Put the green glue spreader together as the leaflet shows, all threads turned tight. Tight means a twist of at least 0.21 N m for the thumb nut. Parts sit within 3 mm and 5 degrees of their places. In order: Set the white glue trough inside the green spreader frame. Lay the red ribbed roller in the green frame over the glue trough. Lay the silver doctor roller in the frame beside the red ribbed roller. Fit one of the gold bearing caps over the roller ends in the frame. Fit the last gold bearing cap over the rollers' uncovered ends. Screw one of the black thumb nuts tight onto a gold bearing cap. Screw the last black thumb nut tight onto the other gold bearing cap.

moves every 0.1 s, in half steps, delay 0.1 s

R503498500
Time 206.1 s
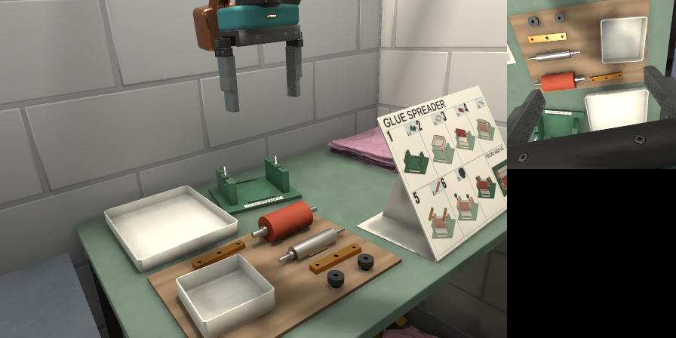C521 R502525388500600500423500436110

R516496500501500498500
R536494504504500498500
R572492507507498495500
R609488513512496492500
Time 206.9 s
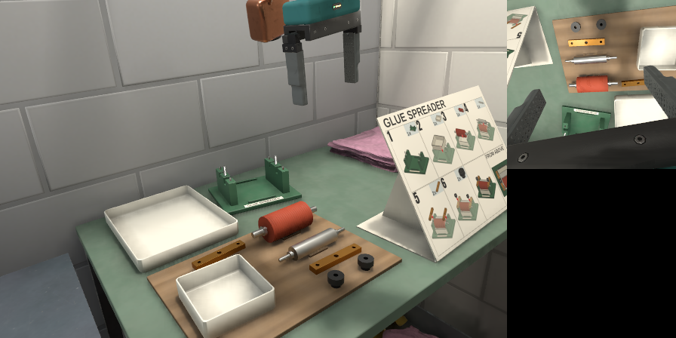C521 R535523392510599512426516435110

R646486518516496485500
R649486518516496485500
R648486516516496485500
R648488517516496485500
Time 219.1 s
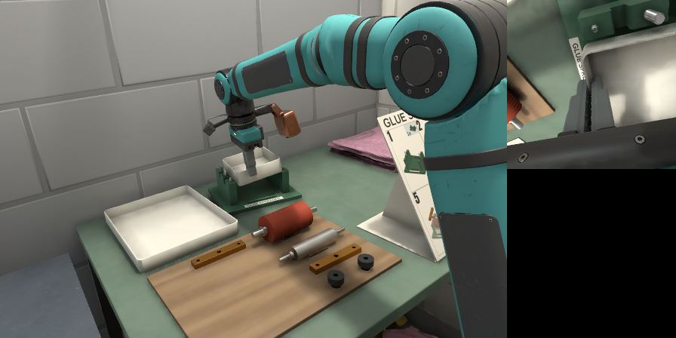C521 R491593476510599503464500593003

R499562497
R501554498
R501536496
R501532496
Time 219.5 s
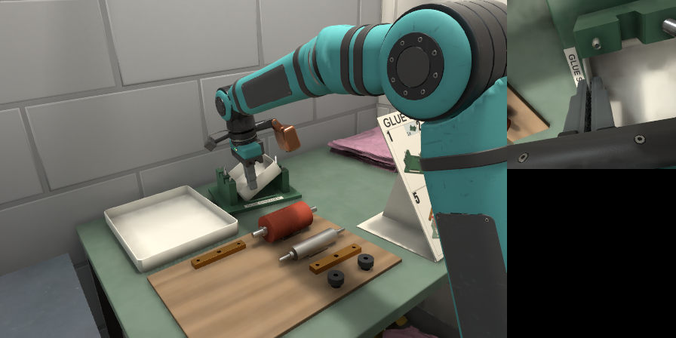C521 R491599476509600504464500593003

hold
hold
hold
hold
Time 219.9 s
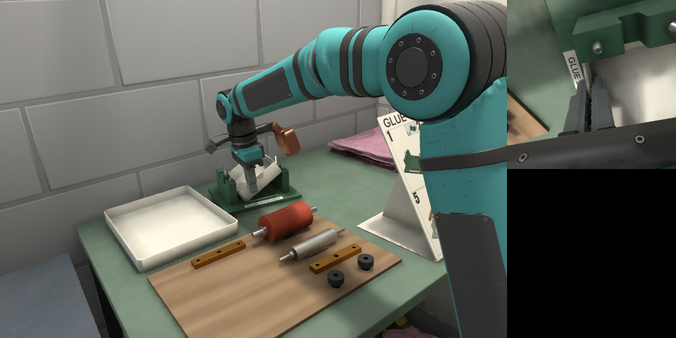C521 R491601476509600503464500593003

R503508499
R503498499
R503482499
R503464499
R501448496
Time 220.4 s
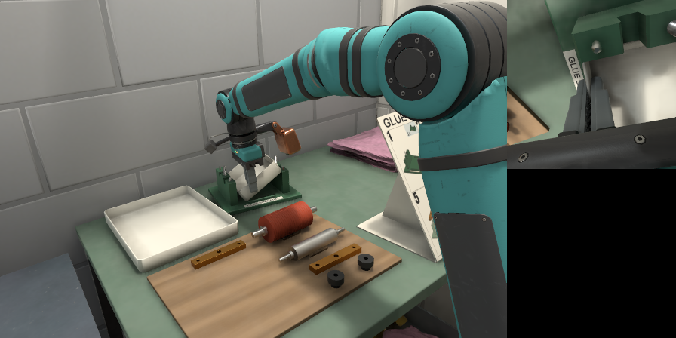C521 R491599476509600502464502593003

R501442496
R501444498
R500444500
R501446498
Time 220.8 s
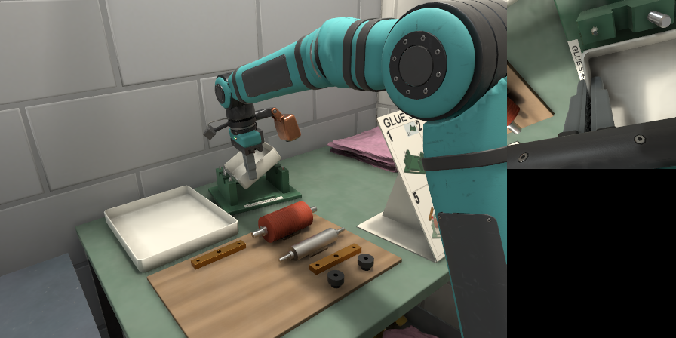C521 R492589476509600502464502593003

R501448498
R501458498
R501468498
R501482498
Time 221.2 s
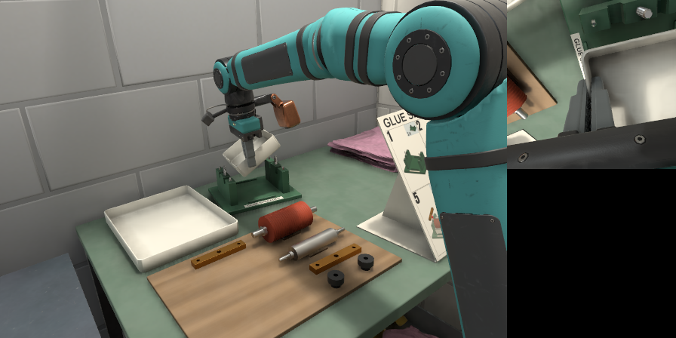C521 R492581476509600502464502593003

hold
hold
hold
R499496497500500504500
R499496497498500510500
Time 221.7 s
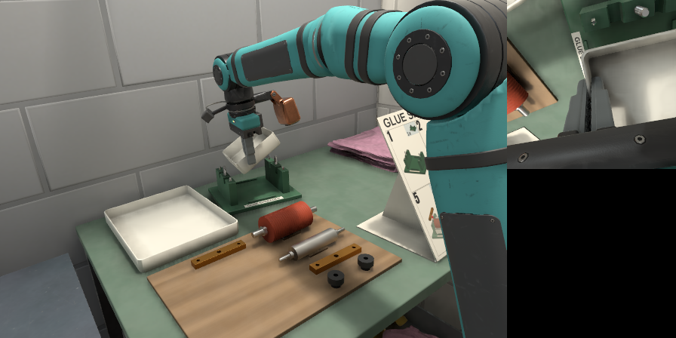C521 R491581476508600502464501593003

R497498497495500519500
R497498497490500526500
R495498496488500532500
R495498496487500534500
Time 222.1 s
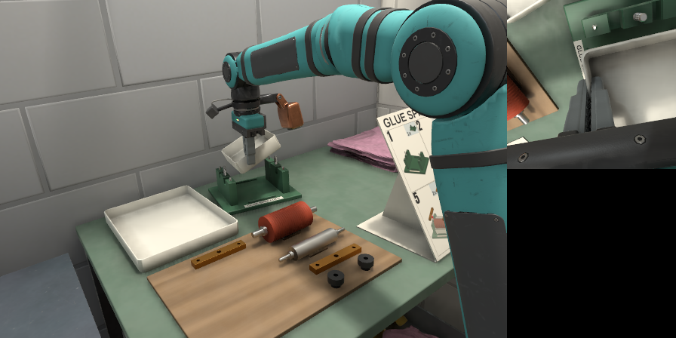C521 R491581476491599495464501593003

R495496496487502533500
R495496496488502534500
R494496498489500532500
R494494498488500532500
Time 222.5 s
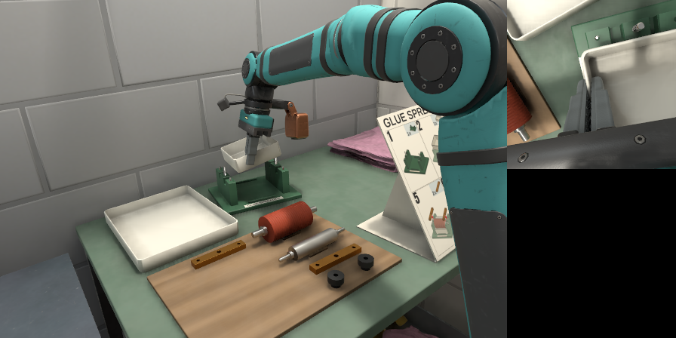C521 R490581476473596488464501593003

R497496497491500526500
R499496497494500519500
hold
hold
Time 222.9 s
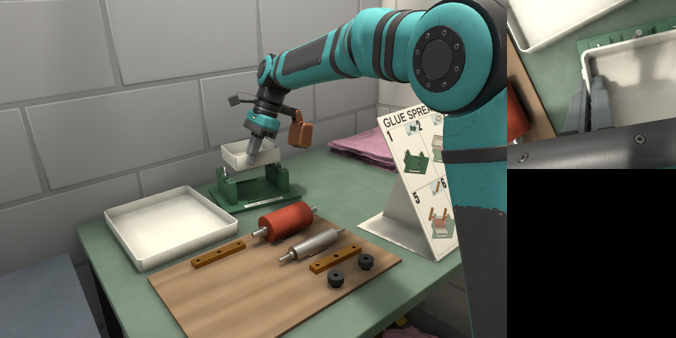C521 R489581476461590483463501593003

R499496497
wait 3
R499504497
R500514496
R500528496502502501500
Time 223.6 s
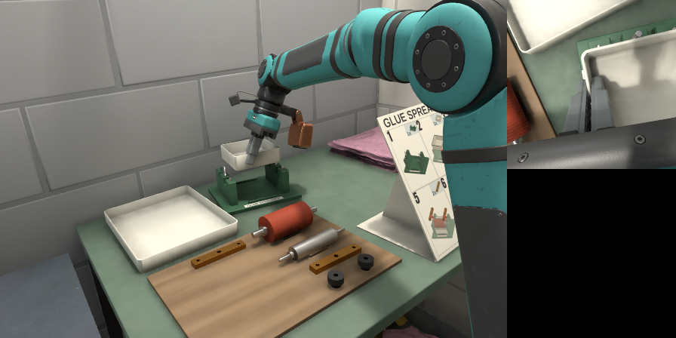C521 R489582476461590483463501593003

R501540498503502499500
R501552498
R499560497
R500562496
